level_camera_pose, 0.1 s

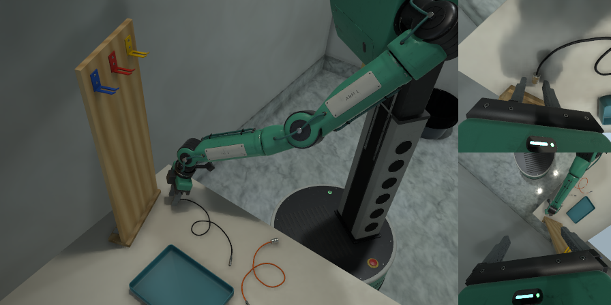R -85 439 1120, 0 100 0, 29 0 -96, 110. L -169 1139 949, -32 94 -10, 24 -2 -97, 35. Camera 1163, 1 70 72, 100 -2 0
R479610530500600500529500404110 L458785487468594490524498403035

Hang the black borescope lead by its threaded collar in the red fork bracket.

L458787487468594490524498403035
